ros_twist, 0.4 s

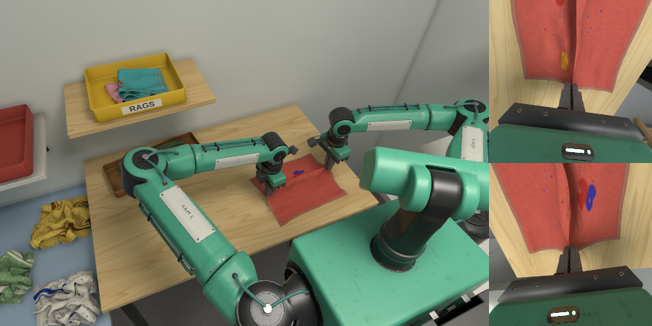R 499 -223 50, -1 0 -100, 100 7 -1, 2. L 479 25 49, -1 0 -100, -100 -8 1, 3. Base. Camera -93 360 921, 62 -26 -74, -39 -92 1

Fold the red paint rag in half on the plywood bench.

right_twist: {linear: {x: -0.048, y: 0.004, z: 0.092}, angular: {x: 0.00, y: -0.01, z: -0.07}}
right_gripper: {position: 0.000}
left_twist: {linear: {x: -0.032, y: 0.001, z: 0.094}, angular: {x: 0.01, y: 0.00, z: -0.08}}
left_gripper: {position: 0.004}
cmd_vel: {linear: {x: 0.000, y: 0.000}, angular: {z: 0.000}}
